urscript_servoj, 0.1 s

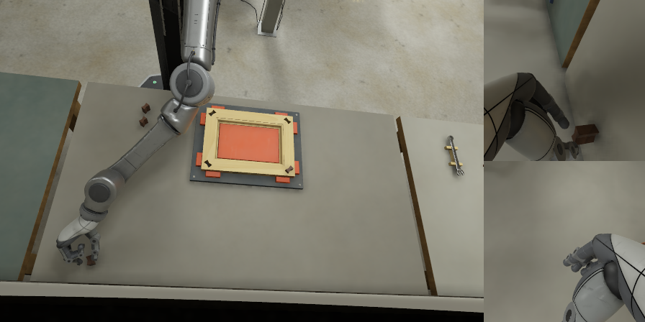R joints 38 23 -35 131 -12 -59 140, 608 -10 558, 44 88 17, 89 -45 2, 104, tips 9 -10 133, 25 112 135, 7 113 135, -11 113 131. L joints 48 36 -68 48 11 -19 16, 858 369 46, 46 50 -73, -74 68 0, 11, tips 15 -32 134, 16 -70 135, 7 -47 80, -11 -43 71. Torso joints 885. Base. Camera 772 671 955, -40 -9 -91, -49 86 14
servoj([0.6578, 0.3949, -0.6099, 2.2933, -0.2035, -1.0343, 2.4412]) # right
rq_move(0) # right
set_thumb([0.009, -0.010, 0.133]) # right
set_index([0.025, 0.112, 0.135]) # right
set_middle([0.007, 0.113, 0.135]) # right
set_ring([-0.011, 0.113, 0.131]) # right
servoj([0.8433, 0.6337, -1.1820, 0.8446, 0.1915, -0.3275, 0.2725]) # left
rq_move(229) # left
set_thumb([0.015, -0.032, 0.134]) # left
set_index([0.016, -0.070, 0.135]) # left
set_middle([0.007, -0.047, 0.080]) # left
set_ring([-0.011, -0.043, 0.071]) # left
set_torso([0.885])
set_base([0.000, 0.000, 0.0000])

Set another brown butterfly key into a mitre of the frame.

servoj([0.8300, 0.5887, -1.1572, 0.7630, 0.1572, -0.2837, 0.2711]) # left
set_base([0.000, 0.000, 0.0003])
